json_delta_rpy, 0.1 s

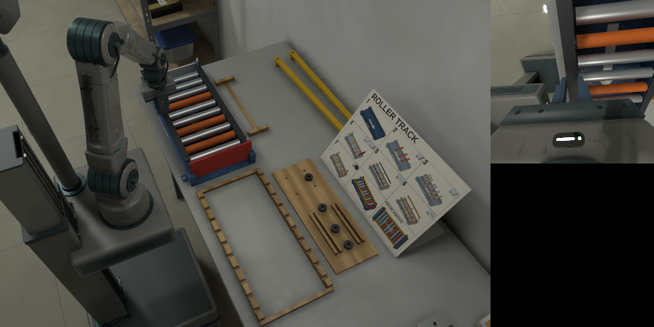R 281 292 912, 0 0 -100, 100 2 0, 20. Base. Camera 110 -785 1967, 25 56 -79, 91 -41 0

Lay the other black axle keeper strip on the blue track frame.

{"arm": {"position": {"x": -0.2, "y": -0.4, "z": -1.9}, "grip": 0.08}}
